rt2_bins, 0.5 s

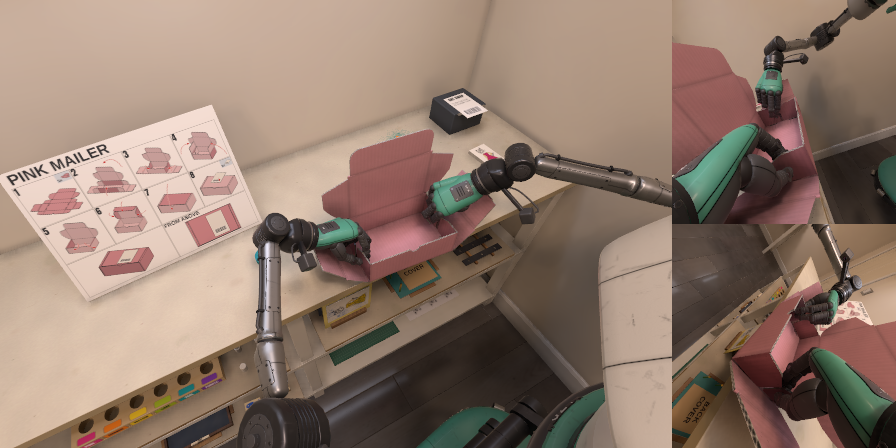R 549 -216 40, 42 -9 -90, 22 98 1, 0, tips 15 40 124, 23 53 125, 7 53 124, -10 43 56, -22 42 51. L 558 1 38, -31 -30 -90, 0 95 -31, 0, tips 15 -41 123, 23 -53 126, 7 -54 126, -10 -43 56, -22 -42 51. Base. Camera 226 261 678, 54 -33 -77, -57 -82 -5

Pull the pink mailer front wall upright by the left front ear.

0 128 128 128 128 128 128 255 128 128 128 128 128 128 128 128 128 128 128 128 128 128 128 128 128 130 131 141 128 254 128 129 128 128 128 128 128 128 127 128 128 128 128 128 128 128 128 128
